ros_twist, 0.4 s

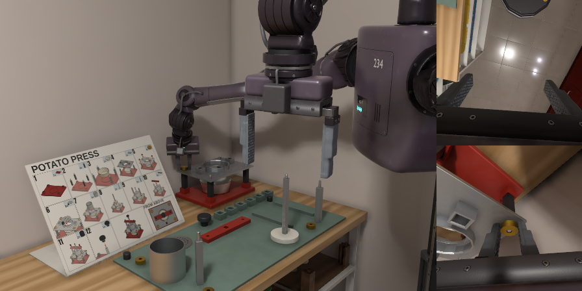R 508 -675 121, -2 -43 -90, 100 -3 -1, 26. L 378 277 423, 0 0 -100, -78 62 0, 110. Base. Camera 530 888 615, -9 -96 -26, -100 10 -1

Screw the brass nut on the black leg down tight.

right_twist: {linear: {x: 0.000, y: 0.004, z: 0.000}, angular: {x: 0.00, y: -0.01, z: -0.19}}
right_gripper: {position: 0.036}
left_twist: {linear: {x: -0.001, y: 0.000, z: 0.000}, angular: {x: 0.00, y: 0.00, z: 0.00}}
left_gripper: {position: 0.110}
cmd_vel: {linear: {x: 0.000, y: 0.000}, angular: {z: 0.000}}
